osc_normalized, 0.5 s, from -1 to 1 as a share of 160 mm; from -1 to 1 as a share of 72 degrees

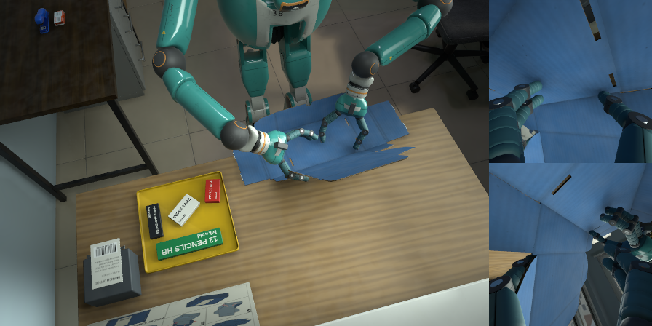R 569 -64 868, 15 81 -57, -85 40 34, 100, tips 0 -60 145, 12 58 147, -12 58 147. L 504 65 802, 46 -33 -82, 50 86 -7, 84, tips 0 51 145, 12 -50 147, -12 -50 147. Base. Camera 1038 -294 1774, -48 5 -88, 22 97 -6

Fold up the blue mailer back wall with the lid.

[-0.191, -0.033, -0.190, -0.109, -0.332, 0.183, -0.38, 0.000, 0.007, 0.006, 0.000, 0.000, 0.000, 0.000, 0.000, 0.000, 0.000, 0.000, 0.000, 0.000, 0.000, 0.000, -0.32, 0.000, 0.000, 0.000, 0.000, 0.000, 0.000, 0.000, 0.000, 0.000, 0.000, 0.000, 0.000]
